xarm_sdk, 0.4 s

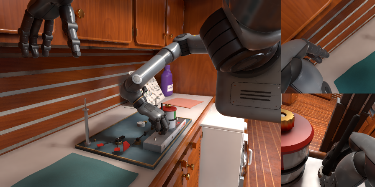R 384 -121 67, -10 -30 -95, -98 20 4, 17, tips 15 31 123, 25 64 124, 6 63 123, -13 40 62. L 429 335 397, 0 0 -100, -100 0 0, 96, tips 17 13 122, 29 -106 123, 6 -107 125, -18 -107 121. Base. Camera 48 630 390, 49 -85 -20, -87 -50 -1
right.set_servo_cartesian([383.9, -120.5, 67.4, 177.6, -18.2, -100.9])
right.set_gripper_position(149)
right.move_thumb(14.6, 30.7, 122.6)
right.move_index(25.1, 64.5, 123.9)
right.move_middle(5.6, 63.5, 123.2)
right.move_ring(-13.2, 40.2, 62.0)
left.set_servo_cartesian([429.2, 335.4, 396.6, -179.7, -0.2, -90.0])
left.set_gripper_position(850)
left.move_thumb(16.9, 12.6, 122.0)
left.move_index(29.1, -106.0, 123.5)
left.move_middle(5.6, -106.9, 124.6)
left.move_ring(-18.0, -107.0, 121.0)
base.move(0.0, 0.0, 0.0)

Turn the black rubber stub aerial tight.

right.set_servo_cartesian([383.0, -123.0, 66.1, 177.3, -18.1, -142.6])
right.set_gripper_position(157)
right.move_thumb(14.0, 29.9, 122.7)
right.move_index(25.1, 66.1, 123.9)
right.move_middle(5.6, 64.8, 123.2)
right.move_ring(-13.2, 40.2, 62.7)
left.set_servo_cartesian([428.2, 334.5, 397.0, -179.7, -0.2, -90.0])
base.move(0.0, 0.0, -0.1)
